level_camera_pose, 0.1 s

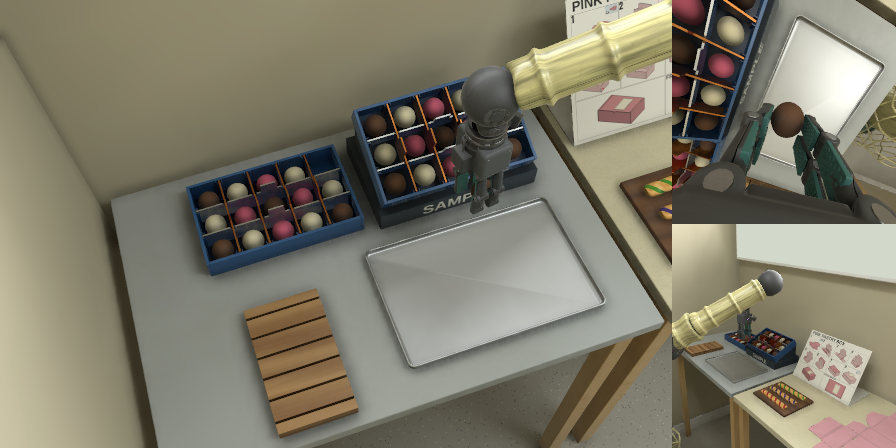R 179 1046 731, 1 100 -1, 44 -1 -90, 38. Base. Camera 2100, -5 84 54, 100 6 0
R545761433501600499544499410038 B500500500

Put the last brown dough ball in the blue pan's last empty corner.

R533762440501600500539499408038
